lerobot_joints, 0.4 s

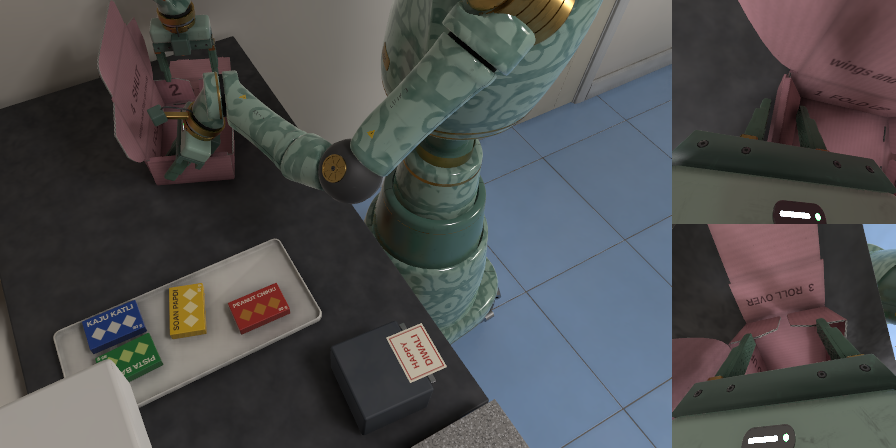R joints 45 5 -32 67 70 -127 -19, 524 -131 80, 0 0 -100, -100 -2 0, 86. L joints 43 18 -64 80 37 -77 -97, 556 89 46, 58 -4 -81, 2 -100 6, 37. Torso joints 451. Base. Camera 319 861 880, -6 -59 -81, -100 9 0
{"right_j1.pos": 44.9, "right_j2.pos": 5.0, "right_j3.pos": -32.1, "right_j4.pos": 66.7, "right_j5.pos": 70.2, "right_j6.pos": -126.9, "right_j7.pos": -18.8, "right_grip.pos": 78, "left_j1.pos": 43.2, "left_j2.pos": 17.9, "left_j3.pos": -63.7, "left_j4.pos": 80.5, "left_j5.pos": 36.5, "left_j6.pos": -76.9, "left_j7.pos": -96.8, "left_grip.pos": 33, "t1.pos": 451.3, "forward.pos": 0.0, "left.pos": 0.0, "turn_left.pos": 0.0}

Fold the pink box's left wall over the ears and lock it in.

{"right_j1.pos": 45.1, "right_j2.pos": 4.9, "right_j3.pos": -32.4, "right_j4.pos": 64.1, "right_j5.pos": 69.3, "right_j6.pos": -124.6, "right_j7.pos": -20.8, "right_grip.pos": 46, "left_j1.pos": 43.2, "left_j2.pos": 18.5, "left_j3.pos": -63.0, "left_j4.pos": 81.7, "left_j5.pos": 36.9, "left_j6.pos": -75.4, "left_j7.pos": -96.7, "left_grip.pos": 33, "t1.pos": 451.1, "forward.pos": 0.0, "left.pos": 0.0, "turn_left.pos": 0.0}
